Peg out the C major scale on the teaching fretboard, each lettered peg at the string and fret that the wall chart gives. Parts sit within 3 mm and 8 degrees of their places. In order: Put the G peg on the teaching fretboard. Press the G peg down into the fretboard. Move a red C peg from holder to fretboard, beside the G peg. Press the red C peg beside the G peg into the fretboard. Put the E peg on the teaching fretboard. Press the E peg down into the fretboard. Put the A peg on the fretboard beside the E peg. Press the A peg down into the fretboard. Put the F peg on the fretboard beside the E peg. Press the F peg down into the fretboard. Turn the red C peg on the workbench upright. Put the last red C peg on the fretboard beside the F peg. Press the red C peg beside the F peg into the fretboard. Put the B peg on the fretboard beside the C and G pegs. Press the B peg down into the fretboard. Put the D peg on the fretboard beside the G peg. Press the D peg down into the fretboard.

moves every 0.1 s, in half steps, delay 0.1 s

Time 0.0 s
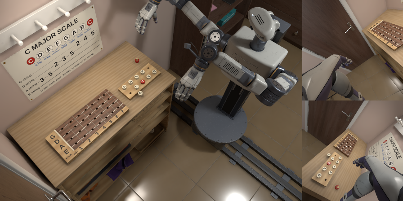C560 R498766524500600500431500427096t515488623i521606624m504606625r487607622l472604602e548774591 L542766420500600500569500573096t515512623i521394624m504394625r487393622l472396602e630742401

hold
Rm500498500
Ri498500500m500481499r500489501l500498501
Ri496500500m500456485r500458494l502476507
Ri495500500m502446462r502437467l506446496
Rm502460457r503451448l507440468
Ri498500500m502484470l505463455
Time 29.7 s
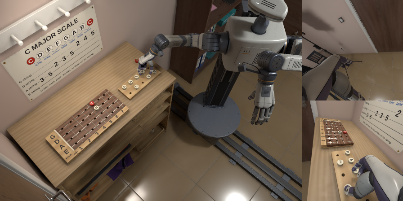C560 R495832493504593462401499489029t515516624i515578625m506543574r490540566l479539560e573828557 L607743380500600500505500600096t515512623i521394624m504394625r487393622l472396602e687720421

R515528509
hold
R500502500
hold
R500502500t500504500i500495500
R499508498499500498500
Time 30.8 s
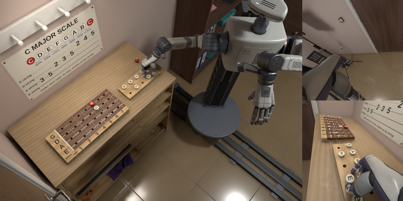C560 R498841494505592461401500489019t515523624i515571625m506543574r490540566l479539560e585829556 L607744380500600500505500600096t515512623i521394624m504394625r487393622l472396602e687720421

Rt500504500i500496500e501496502
Rt500504500i500496500e503508490
Rt500504500i500496500
R499498498t500499500i499500500
R500480500t500504499i500496499r500500499l500500499
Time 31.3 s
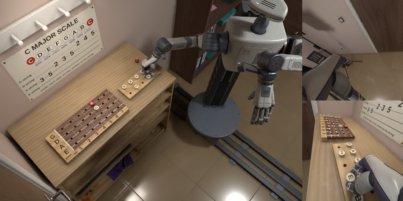C560 R498841494505592461401500489013t515527625i515567626m506543574r490540566l479539560e585829556 L607744380500600500506500600096t515512623i521394624m504394625r487393622l472396602e687720421

R497456500t501508498i501492498m500500497r500500497l500500497
R490432497500502500500t501511497i501489497
R477420490500506500500m501500497r500500497l501501497
R447426478500508500500t501511497i501489497m501500497r500500497
R416440464500508500500m500500497l501501498
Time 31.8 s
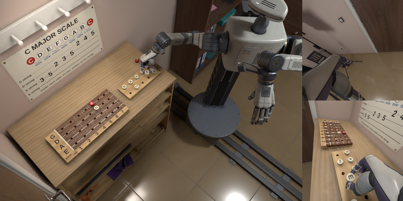C560 R495827492503592461400500492011t515528624i515566625m506543571r490540563l479540556e576825560 L607744380500600500505500600096t515512623i521394624m504394625r487393622l472396602e687720421

R394462455499510498500m500500497r500500497l500500498
R386478452500510500500m500500497l500500498
R385486450500510500500m500500497r500500497l500500498
R385486450501512502500
R386488452501512502500m500501497r499501498l500501498
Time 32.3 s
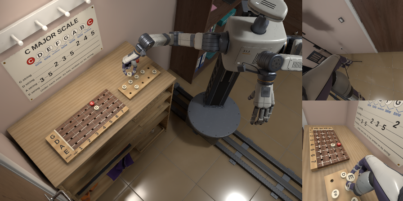C560 R467819480501592460400501500011t515528624i515566625m507543566r491540559l479540553e543819552 L607744380500600500505500600096t515512623i521394624m504394625r487393622l472396602e687720421

R385488450500512500500
R384488451498510501500e417458443
R384490451500510503500t500510498m500501499r500501499
R388492453501510502500
R394496455501512502500
